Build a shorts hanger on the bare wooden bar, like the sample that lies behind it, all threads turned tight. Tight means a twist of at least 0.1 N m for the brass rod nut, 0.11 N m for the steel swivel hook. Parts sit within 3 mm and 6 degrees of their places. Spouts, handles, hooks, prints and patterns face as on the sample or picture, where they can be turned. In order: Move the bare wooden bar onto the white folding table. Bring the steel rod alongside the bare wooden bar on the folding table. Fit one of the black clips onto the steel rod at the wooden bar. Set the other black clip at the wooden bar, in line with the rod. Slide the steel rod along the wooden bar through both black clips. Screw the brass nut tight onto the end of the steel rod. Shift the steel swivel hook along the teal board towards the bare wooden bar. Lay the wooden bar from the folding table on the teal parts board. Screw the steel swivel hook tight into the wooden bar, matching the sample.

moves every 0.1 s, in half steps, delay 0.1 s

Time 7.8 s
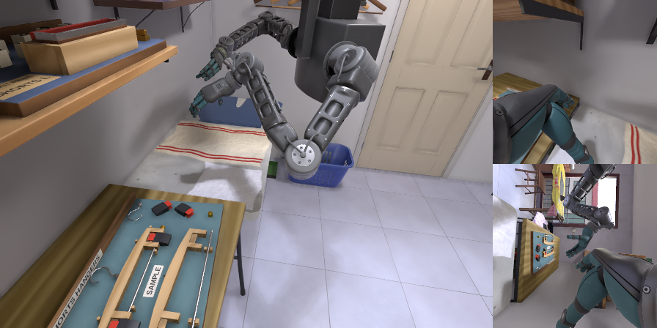C534 R450587544428555457526463410096t515488623i521606624m504606625r487607622e526550658 L466596487472584546583498556096t515512623i521394624m504394625r487393622e542603413

R443556511448572425500
R459572512454568424500e477566484
R476582511461562425500e479558483
R493588508469556428500e481554482
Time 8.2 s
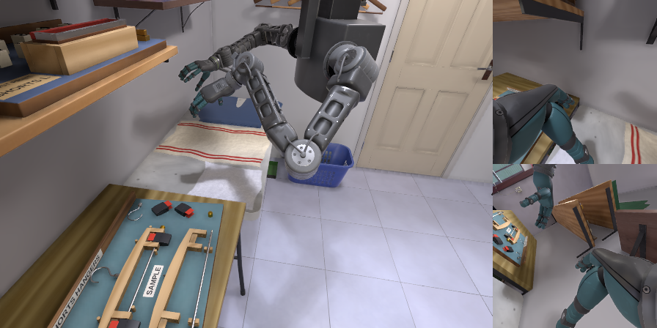C534 R441598547442574466465440429096t515488623i521606624m504606625r487607622e523561657 L466596487472584546583498556096t515512623i521394624m504394625r487393622e542603413

R506594504476550432500e480550481
R520590500482546436500e480542481
R529582496487540442500
R535574495491532447500
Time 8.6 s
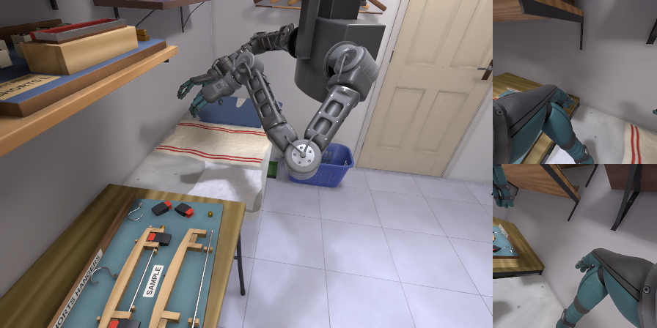C534 R442617548471590467418459461096t515488623i521606624m504606625r487607622e519571653 L466596487472584546583498556096t515512623i521394624m504394625r487393622e542603413

R537564494494526454500
R534552493498522461500
R531540495499518470500e487516486
R524530495500512476500
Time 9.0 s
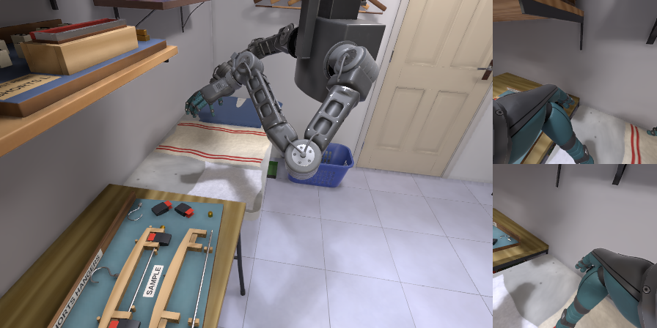C534 R450630546495594466403488481096t515488623i521606624m504606625r487607622e517578649 L466596487472584546583498556096t515512623i521394624m504394625r487393622e542603413

R516518497500506485500
R508508498501502493500
R504502498
R500500500
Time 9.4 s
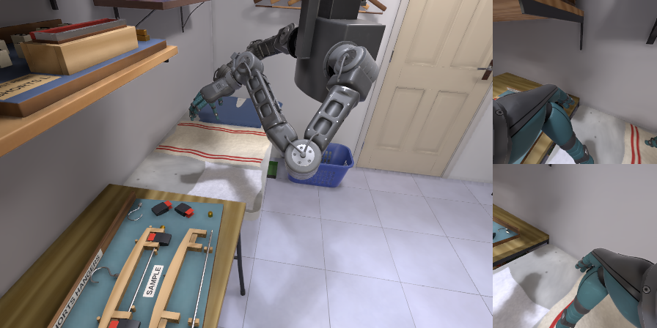C534 R455635546505594466401500487096t515488623i521606624m504606625r487607622e515580648 L466596487472584546583498556096t515512623i521394624m504394625r487393622e542603413

hold
hold
Rm500499500
Ri498500500m500485500r500492501
Ri496500500m500453485r500462496
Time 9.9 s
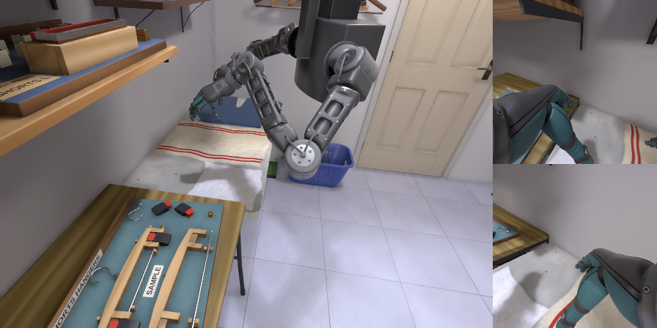C534 R455635546504594466401500487096t515488623i521606624m504605625r487606622e515580648 L466596487472584546583498556096t515512623i521394624m504394625r487393622e542603413

Ri495500500m501446465r502438471
Rm502460454r502448450
Ri498500500m502484466r503475455
Rr501496474
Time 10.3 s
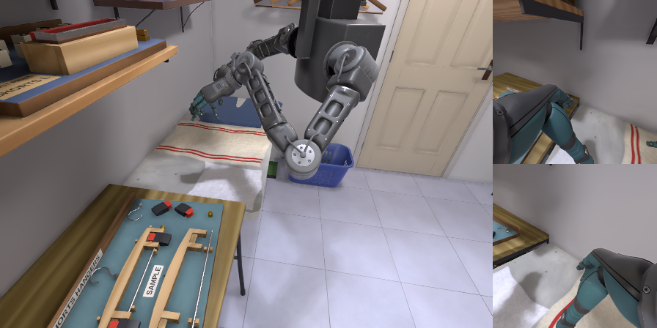C534 R455635546504594466401500487072t515488623i516604624m506545580r490540576e515580648 L466596487472584546583498556096t515512623i521394624m504394625r487393622e542603413

Rm501499495r500500491
Rr500500496
Rt500511501i500489501 L499500494t500489501i500511501m500512500r500512500
Ri500489502r500500499 L500500485497502499500
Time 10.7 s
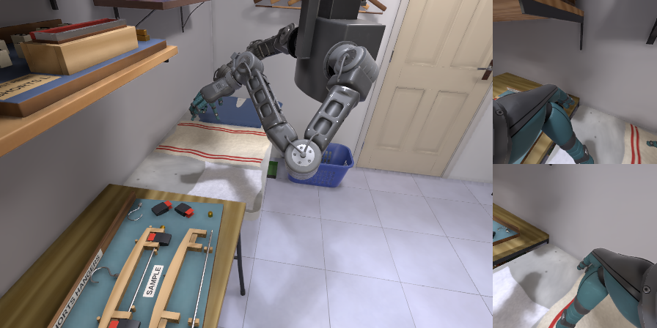C534 R455635546504594466401500487067t515491624i515602625m507544575r490540567e515580648 L465596486472584546583498556096t515509624i521398625m504397625r487397622e542603413

Rt500514501i500486501 L498500466495506498500t500487501i500513500m500512500r500511500
Rt500512500i500488500 L494498443494508496500t500488500i500511500m500512500r500512500
Rt500513500i500489500 L491500418491512495500t500488500i500512500m500512500r500512500
Rt500512500i500489500 L491500399489516494500t500489500i500512500m500512500r500512500
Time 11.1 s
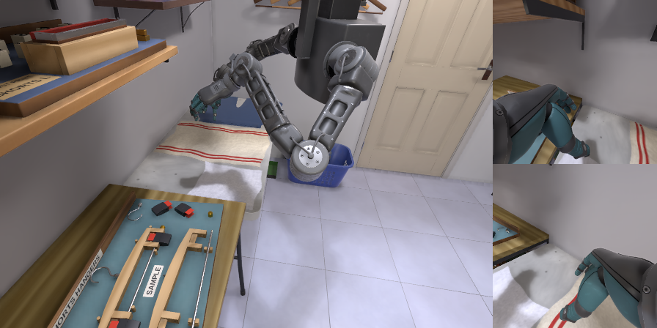C534 R455635546504594466401500487044t515506625i515586626m507544575r490540566e515580648 L465596478475586544585498552067t515494625i521413625m504412625r488412622e545601408

Rt500506500i500495500m500500499 L490500386487516495500t500489500i500512500m500512500r500512500
Rt501518498i501482498m500500497r500501498 L490498382485516496500t500491500i500505500m500505500r500505500
Rt500502500i500498500m499500500r500501500 L488502382485518496500t500498500i500504500m500505500r500505500e557450446
Rt500508499i500491499m500499500r500500499 L489506384485518496500t500498500
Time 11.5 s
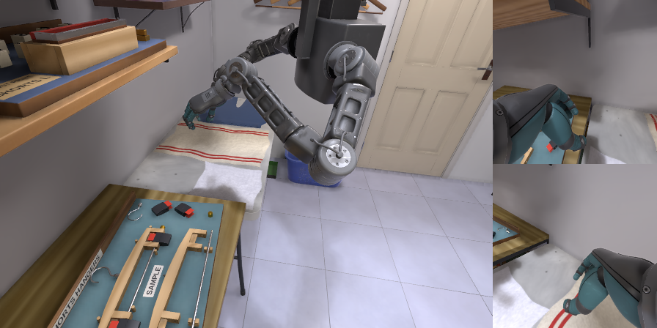C534 R455635546504594466401500487021t516521624i516571625m507544573r490541565e515580648 L463596455483591538591500542042t515482625i521425625m504424625r488423622e557594396

Rt499494501i499507501m500500501r500500501 L491510383485518496500t500498500i500503500m500502500
Ri499505500 L492518385485516496500t501488498i500507499m500503499
Rr500500501 L491528388486516498500t500497500i500502500m500501500
Rt500498500 L490538392486516498500t500501500i500498500
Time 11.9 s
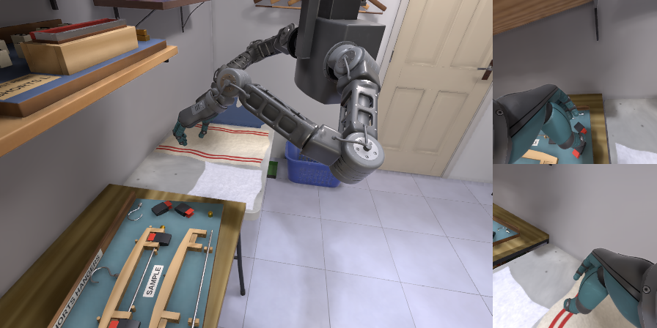C534 R455635546504594466401500487028t515518625i515576625m506544574r490541566e515580648 L461599431490595530595501530032t516476624i521430625m504428625r488426622e567585388

L490548397487516500500m500499500
L492558400487516500500
L494566404488514499500
L493568407488514499500t500501500
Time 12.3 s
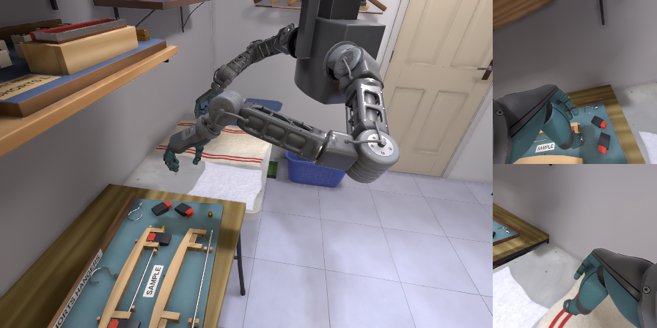C534 R455635546504594466401500487029t515517625i515577625m506544574r490540566e515580648 L460611407494597522598502518037t515479624i521427625m504427625r488426622e575582386

L492570409487514500500
L493572408487514500500
L493572407487514500500
L493570407487514501500
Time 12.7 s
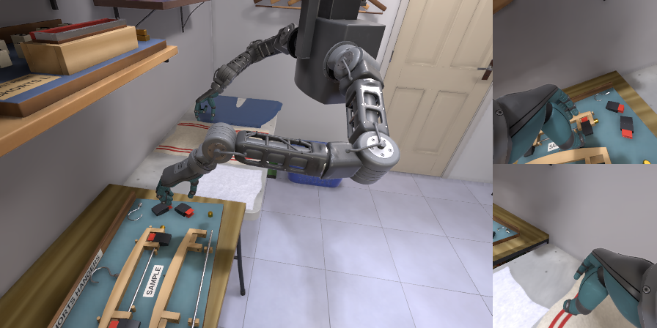C534 R455635546504594466401500487029t515517625i515577625m506544574r490540566e515580648 L458626388496599514600503507038t515480624i521427625m504427625r488426622e574584387

L493568407486514502500
L493570407486514502500
L492572409487514501500
L493574413487514501500
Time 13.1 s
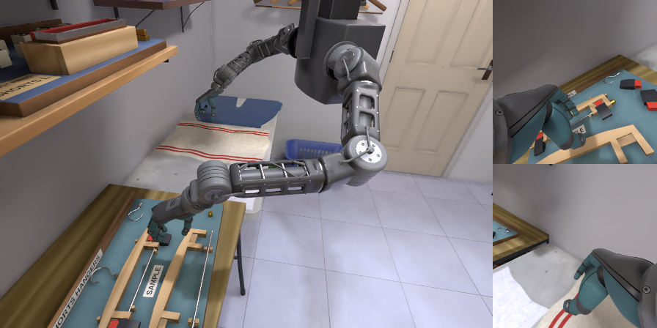C534 R455635546504594466401500487029t515517625i515577625m506544574r490540566e515580648 L457641369496600506600504497038t515480624i521427625m504427625r488426622e568588390

L495570426489512501500
L496564443492508502500
L496552462494506501500
L499538478
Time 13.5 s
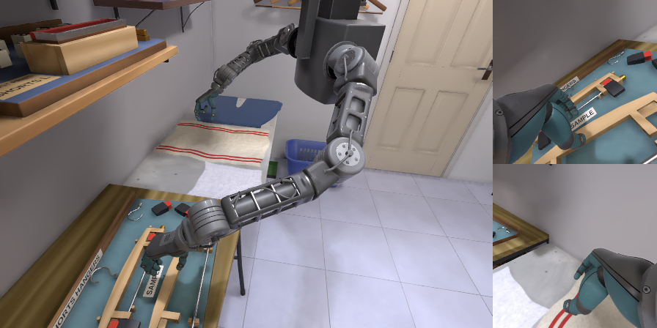C534 R455635546504594466401500487029t515517625i515577625m506544574r490540566e515580648 L456653357495600502599505491038t515480624i521427625m504427625r488426622e560591393

L500522491
L501508497498500501500
hold
hold
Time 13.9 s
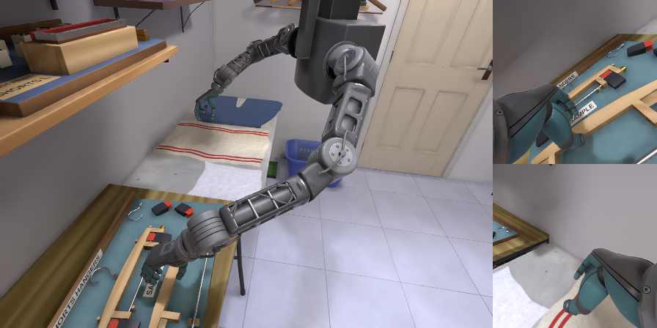C534 R455635546504594466401500487029t515517625i515577625m506544574r490540566e515580648 L456657355495600500599505489038t515480624i521427625m504427625r488426622e556592395

L500500500
L500502500
L500506500
L497512499
L497518499
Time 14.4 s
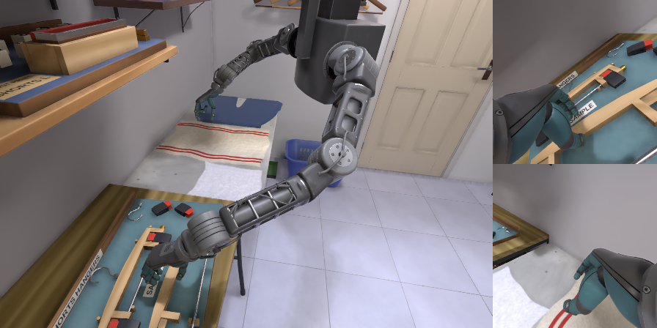C534 R455635546504594466401500487029t515517625i515577625m506544574r490540566e515580648 L456657355495600500599505489038t515480624i521427625m504427625r488426622e556592395

L497522499
L499524498
L499522498
L499516498
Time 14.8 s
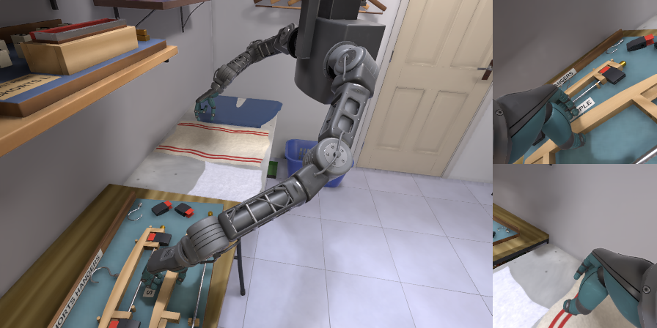C534 R455635546504594466401500487029t515517625i515577625m506544574r490540566e515580648 L455662355495600500599505489038t515480624i521427625m504427625r488426622e554593397

L499508498
hold
L500502500
hold
hold
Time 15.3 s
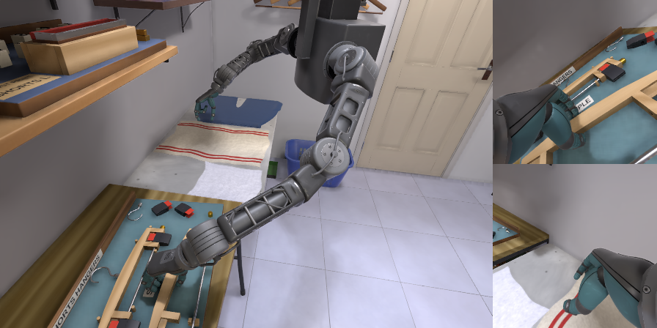C534 R455635546504594466401500487029t515517625i515577625m506544574r490540566e515580648 L455664355495600500599505489038t515480624i521427625m504427625r488426622e552594398

Lt500495500i500505500m500504500r500505500
hold
Li500505500m500504500r500505500
Lt500496500i500505500m500504500r500505500
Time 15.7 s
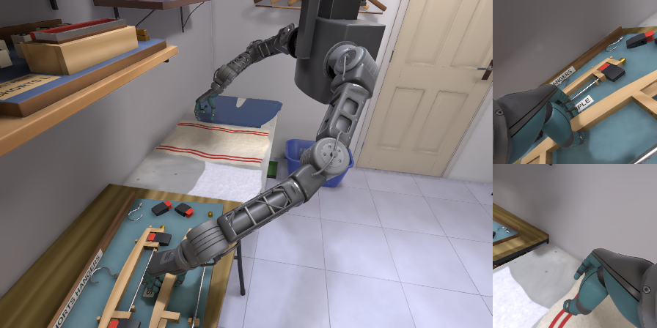C534 R455635546504594466401500487029t515517625i515577625m506544574r490540566e515580648 L455664355495600500599505489029t515475624i521432625m504431625r488431622e552594398

Lt500496500i500505500m500504500r500505500
Lt500501500i500500499m500504500r500505500
Li500499500m500505500r500506500
Lt500493498i500504499m500500499r500501500
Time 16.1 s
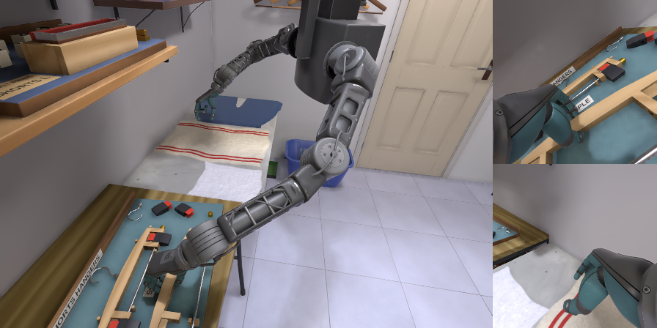C534 R455635546504594466401500487029t515517625i515577625m506544574r490540566e515580648 L455664355495600500599505489027t515476625i521433625m504434625r487435622e552594398

Lt501481495i500510498m500501499r500502499
Lt502472492i499515496m500504498r500504499
Lt502473492m500506498r500504498
Lt502475492i499515496r501505498
